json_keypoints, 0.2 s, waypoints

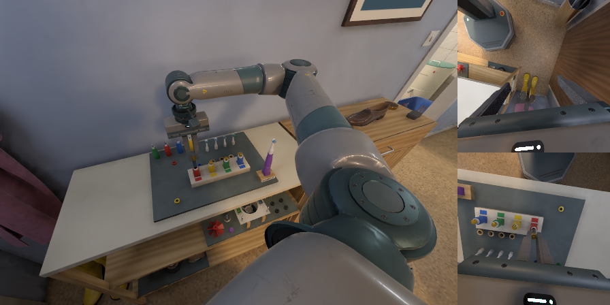R 525 -275 144, 0 0 -100, 40 92 0, 13. L 470 479 256, 0 0 -100, 0 100 0, 128. Base. Head -44 44. Camera 114 -56 599, 51 -50 -70, -70 -72 0
{"right": {"points": [524.4, -275.4, 263.5, 518.0, -290.3, 143.5, 531.2, -260.2, 143.5]}, "left": {"points": [470.6, 479.6, 376.5, 470.4, 553.5, 256.4, 470.5, 405.5, 256.6]}, "base": [0.0, 0.0, 0.000], "head": [-0.770, 0.769]}

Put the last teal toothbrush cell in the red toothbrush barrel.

{"right": {"points": [523.3, -275.6, 258.8, 519.5, -284.6, 138.7, 527.5, -266.3, 138.8]}, "left": {"points": [470.6, 479.7, 376.4, 470.4, 553.6, 256.4, 470.5, 405.6, 256.5]}, "base": [0.0, -0.1, 0.000]}
